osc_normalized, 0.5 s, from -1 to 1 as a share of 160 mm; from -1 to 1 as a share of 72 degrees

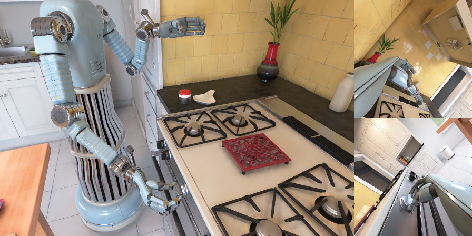R 545 -488 844, 94 34 -1, 34 -94 -9, 33, tips 15 64 127, 25 119 127, 6 107 126, -11 108 123, -28 110 107. L 542 -10 1274, 49 -87 -12, -86 -46 -21, 86, tips 16 -38 127, 25 -140 127, 6 -140 127, -11 -141 123, -27 -144 106. Camera 619 -966 1428, -12 84 -53, 99 14 0

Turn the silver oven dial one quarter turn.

[-0.003, 0.001, 0.002, -0.013, -0.010, 0.001, 0.65, -0.010, -0.086, 0.017, 0.012, 0.109, 0.018, 0.000, 0.000, 0.000, 0.000, 0.000, 0.000, 0.000, 0.000, 0.000, -0.002, 0.000, 0.000, 0.000, 0.000, -0.001, -0.58, 0.000, 0.000, 0.000, 0.000, 0.000, 0.000, 0.000, 0.000, 0.000, 0.000, 0.000, 0.000, 0.000, 0.000, 0.000]
